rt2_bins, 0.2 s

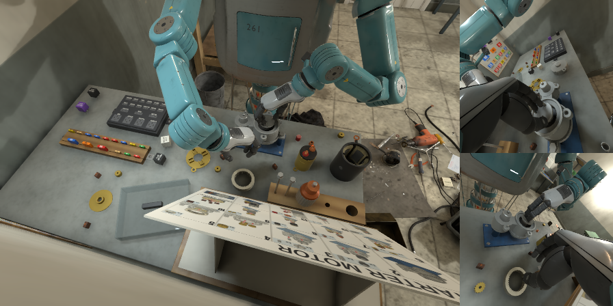R 535 5 132, 0 0 -100, -63 78 0, 35, tips 15 22 124, 21 72 125, 4 72 125. L 387 64 133, -6 -7 -100, -49 87 -3, 22, tips 14 -28 124, 23 -63 125, 7 -66 125. Base. Camera 847 83 668, -49 -16 -85, -26 97 -4

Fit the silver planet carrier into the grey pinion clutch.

0 128 128 128 128 128 128 160 128 128 128 128 128 128 128 128 128 128 128 124 128 128 128 235 128 128 128 128 128 128 128 128 128 128 128 128
